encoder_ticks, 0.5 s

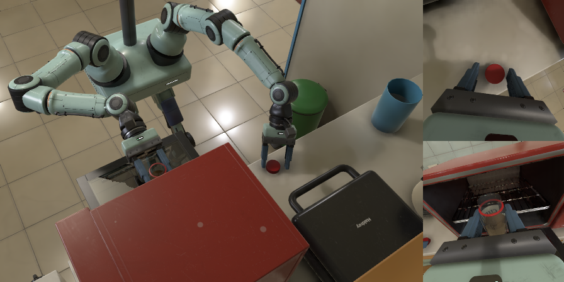R joints 56 54 98 105 40 -52 70, 560 -226 175, 97 0 -24, 0 -100 0, 50. L joints -18 49 -34 49 33 52 126, 617 135 24, 46 -32 -83, -58 -82 0, 62. Torso joints 260. Camera 1064 -420 1072, -48 33 -81, 53 85 3
2688,2663,3165,3244,2506,1452,2841,50,1848,2610,1667,2608,2429,2640,3485,62,260

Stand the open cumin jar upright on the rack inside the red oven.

2553,2690,3086,3040,2525,1524,2757,40,1796,2378,1690,2911,2458,2490,3377,90,260
